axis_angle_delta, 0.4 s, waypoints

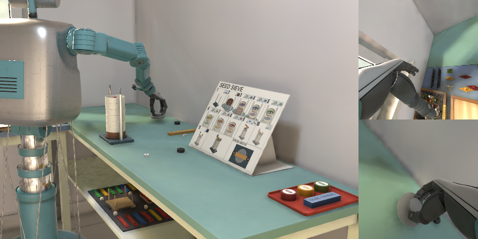R 657 -347 808, 0 0 -100, 82 -57 0, 35, tips 15 22 124, 23 72 125, 6 72 125. L 410 400 1099, 0 0 -100, -100 0 0, 96, tips 15 12 123, 24 -106 124, 7 -106 125. Base. Camera -1521 -1107 1273, 94 27 -21, 28 -96 0

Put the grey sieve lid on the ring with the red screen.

right position: -8.4 8.7 8.8; rotation: 0.01 0.01 -1.00 4.0; gripper: 2.1; thumb: 0.0 0.9 -0.1; index: -0.1 -0.4 -0.1; middle: 0.0 -0.4 -0.1
left position: 0.0 0.0 0.0; thumb: 0.0 0.0 0.0; index: 0.0 0.0 0.0; middle: 0.0 0.0 0.0
base: 0.0 0.0 0.0
